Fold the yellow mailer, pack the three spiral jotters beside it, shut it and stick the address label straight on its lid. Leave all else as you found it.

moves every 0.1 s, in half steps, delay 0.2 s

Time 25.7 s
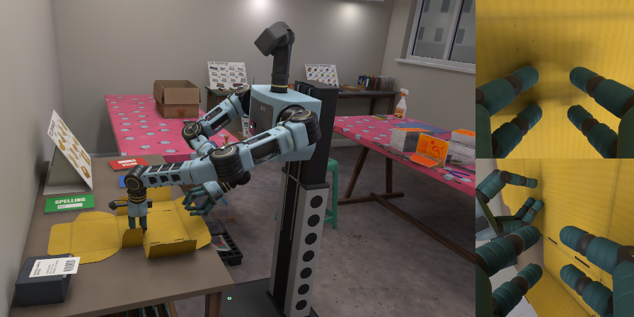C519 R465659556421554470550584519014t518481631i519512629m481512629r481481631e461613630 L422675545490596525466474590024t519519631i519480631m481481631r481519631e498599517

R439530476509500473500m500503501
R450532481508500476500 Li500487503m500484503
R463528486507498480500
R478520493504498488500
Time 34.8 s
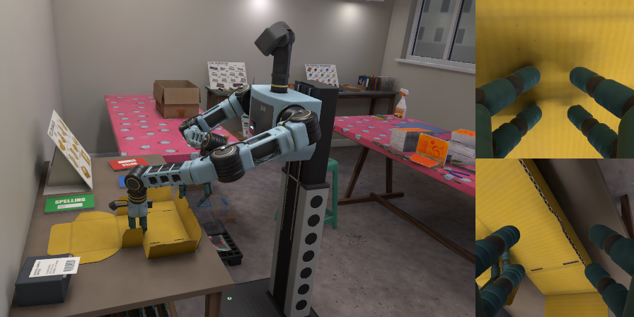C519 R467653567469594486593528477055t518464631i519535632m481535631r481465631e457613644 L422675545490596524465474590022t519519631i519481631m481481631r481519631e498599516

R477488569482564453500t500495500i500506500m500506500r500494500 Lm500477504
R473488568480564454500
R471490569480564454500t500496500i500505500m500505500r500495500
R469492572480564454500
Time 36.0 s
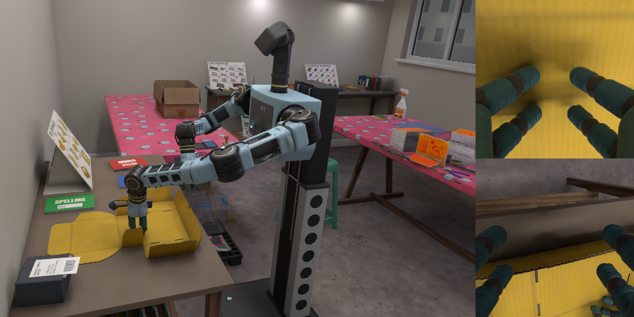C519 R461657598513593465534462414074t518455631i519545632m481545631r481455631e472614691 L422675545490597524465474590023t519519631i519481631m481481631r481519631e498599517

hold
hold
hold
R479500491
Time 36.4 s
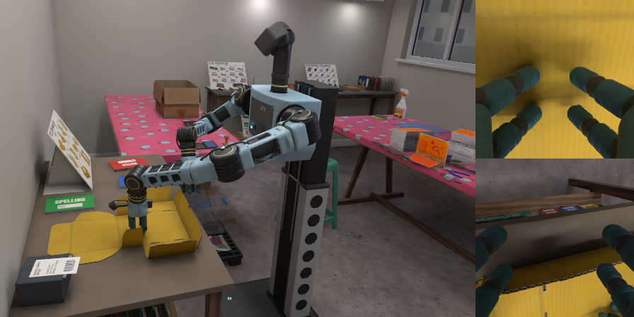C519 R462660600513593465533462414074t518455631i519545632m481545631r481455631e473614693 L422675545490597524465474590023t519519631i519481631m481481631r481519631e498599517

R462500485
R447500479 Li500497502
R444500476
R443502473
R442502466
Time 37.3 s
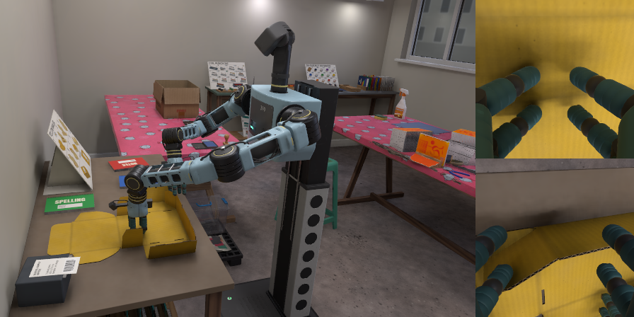C519 R448661593514593465533462414074t518455631i519545632m481545631r481455631e467617683 L422675545490597524465474590022t519519631i519481631m481481631r481519631e498599516

R470526456536500516500 Li500497501
R473536463541500517500
R477546473541500519500
R484552480539500517500
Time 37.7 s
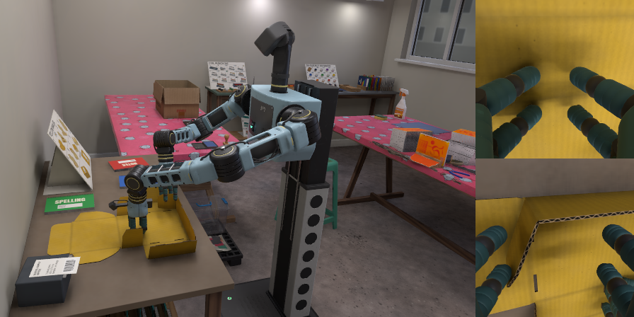C519 R441663585510597476535474410074t518455631i519546632m481545631r481454631e462617669 L422675545490597524465474590022t519519631i519481631m481481631r481519631e498599516

R489554489527500513500
R495552493
R497544499 Lm500477503
R500538500 L504522500i500499501m500489503r500499500
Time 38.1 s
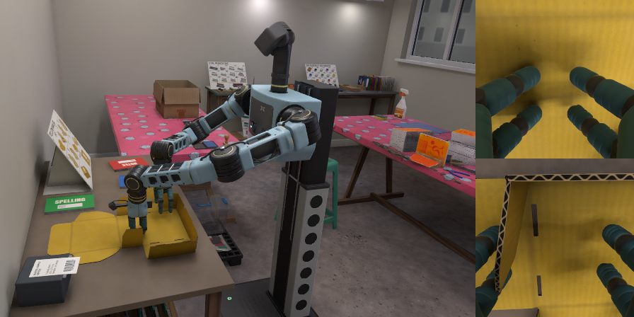C519 R437671582501600498536498407075t518454631i519546632m481545631r481454631e459617656 L422675545490596524465474590022t519519631i519481631m481481631r481519631e498599517

R500530500500500500500 L504506500500500500500t500496499i500506498m500503499r500494498
R502526499 L504484500497500497500t500493498i500511497m500510497r500489497
Rt500501500 L503448501493500494500t500491497i500514495m500514495r500486495
Ri500501500 L500414496489500494500t500502501i500497501m500498501r500503501
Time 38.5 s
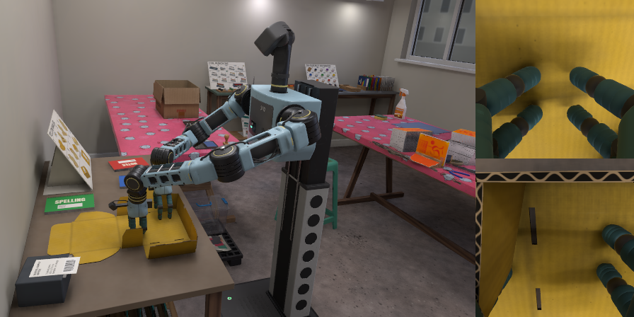C519 R437676582500600500536500407075t519454631i519545631m481545631r481454631e460618654 L422675544490597524465474590021t519519631i519482631m481482631r481518631e498599517

Rt500502500 L506402483488500492500m500494502
Rm500502500r500502501 L514408463486500490500
L524424439486502490500
Rt500503501 L531444420485502489500
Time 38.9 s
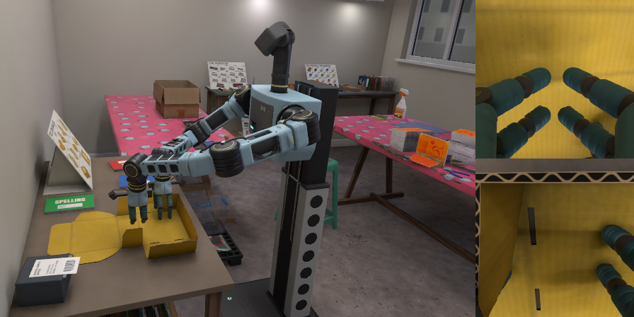C519 R437676582500600500536500407075t519453631i519545631m481545631r481453631e460618654 L423664544493598519464480591013t519516630i519487630m481487630r481513630e498593513

Ri500502500r500503501 L535472407485500489500
L535498407487500488500
L526528428488500490500
Rt500504501m500502501 L516548458488500492500
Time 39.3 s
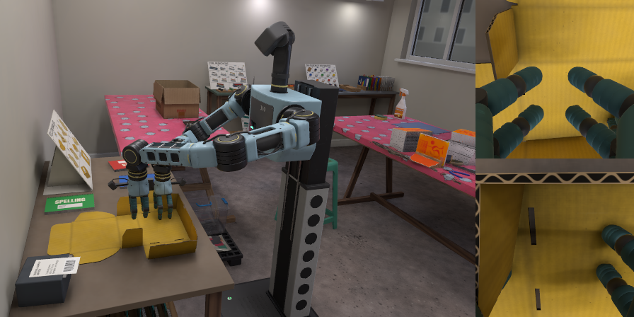C519 R437676582500600500536500407075t519453631i519545631m481545631r481453631e460618654 L427653532499599510464490593020t519518631i519482631m481483631r481518631e500586506

Rm500503501 L506552483491500493500
Rr500504501 L500544496
Ri500502501 L499528498495500498500
Rt500504501
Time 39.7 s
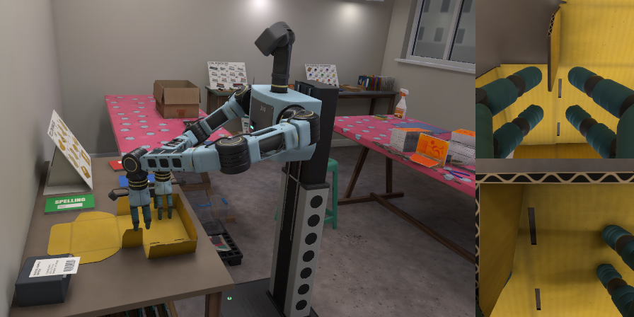C519 R437676582500600500536500407075t519453631i519545631m481545631r481453631e460618654 L431659523504600503464498593020t519518631i519482631m481482631r481518631e502588505

hold
hold
hold
hold
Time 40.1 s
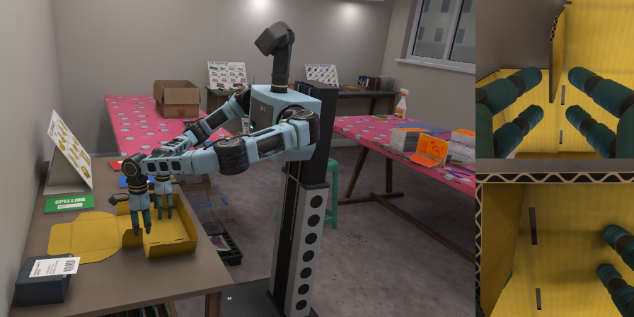C519 R437676582500600500536500407075t519454631i519546631m481545631r481454631e460618654 L431662523505600501464501593020t519518631i519482631m481482631r481518631e501589506

Rt500504500i500502500
Rt500505500r500504501 L497504497
hold
L497504497
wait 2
Lt500498500i500502500m500502500r500498500
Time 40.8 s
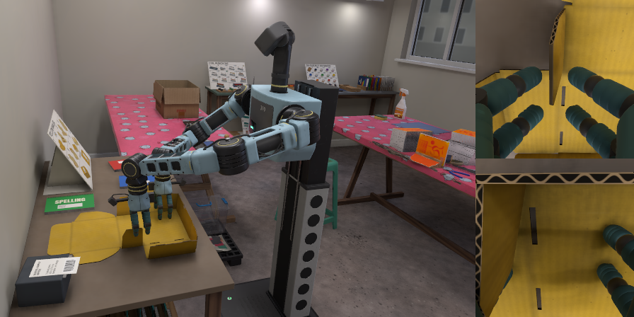C519 R437676582499600500536500407075t519455631i519546631m481546631r481454631e460618654 L431663522505600501464501593020t519518631i519482631m481482631r481518631e501589506

Lt500495500i500505500m500505500r500496500
Rt500504501 Lt500495500
Lt500495500i500505500m500505500r500496500
Lt500495500i500505500m500505500r500496500
Lt500495500i500505500m500505500r500496500
Lt500495500i500505500m500505500r500496500
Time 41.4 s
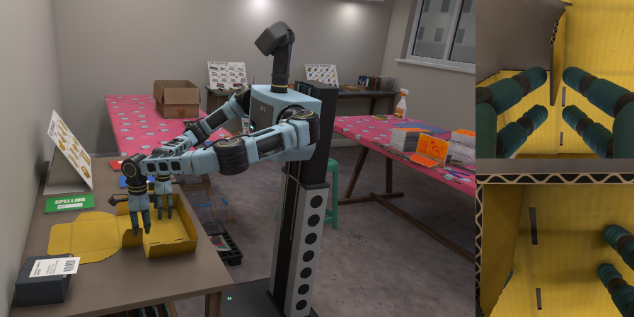C519 R437676582499600500536500407075t519455631i519546631m481546631r481454631e460618654 L431663522504600501464501593010t519513631i519487631m481487631r481514631e501589507

Rm500503500 Lt500495500i500505500m500505500r500496500
Lt500495500i500502500m500505500r500496500
L500504500499500503500t500500499i500499500r500496500
Rr500504500 L505508502497500510500t500501499i500500499r500495500
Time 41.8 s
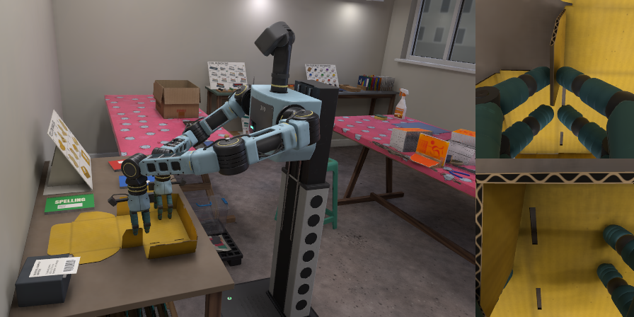C519 R437676582499600500536500407075t519455631i519546631m481546631r481454631e460618654 L431663522504600501464501593001t519508631i519491631m481492631r481510631e501589507

Rt500503500 L512510504493500520500t500495497i500509496m500506497r500495497
R502526499 L520510507488500530500t500490496i500516493m500513493r500488494
Ri500501501 L526508512485500538500t500485494i500522490m500519489r500482490
L528506513484500542500
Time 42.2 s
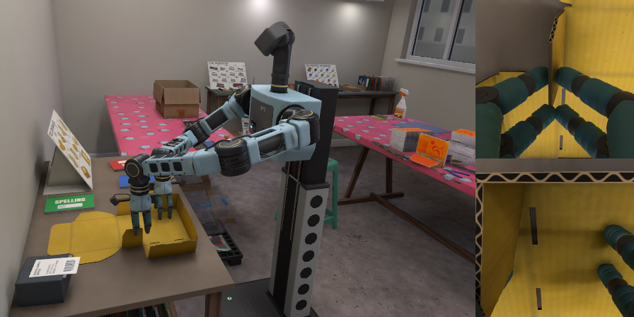C519 R437676582500600500536500407075t519455631i519546631m481546631r481454631e460618654 L431663523499600499464501593001t519507631i519490631m481494632r481507631e503589503

Rt500503501 L529508515486502542500
L529512515486502542500
Rr500504501 L532512516489502532500i500521489
L532512518
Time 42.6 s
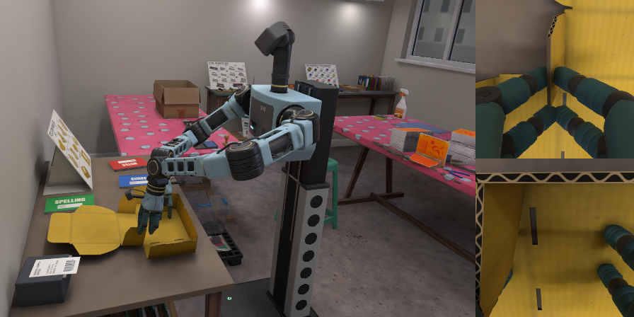C519 R437676582500600500536500407075t519455631i519546631m481546631r481454631e460618654 L435664524475596489463501593000t519505631i519492632m481496630r481506630e511588494

Rm500503501 L535512519
L537516518
L539520517
L541526517
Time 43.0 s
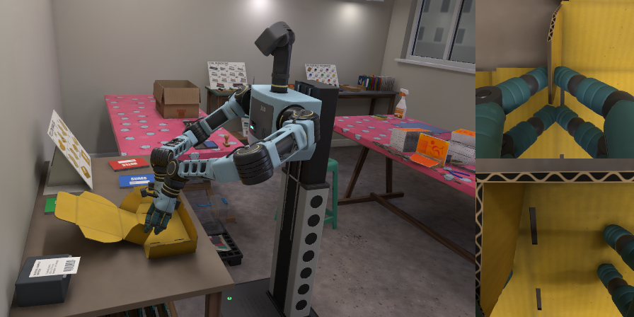C519 R437676582500600500536500407075t519455631i519546631m481546631r481454631e460618654 L440664527461591485464500593000t519505631i519492632m481496630r481506630e516588490

R502514499 L538532515
R504500500t500502500i500499500m500501500r500506500 L534536515501500497500
R500490500t500504500i500495500m500496500 L528536511
R496482501t500506500i500491500m500491500r500509500 L524534508
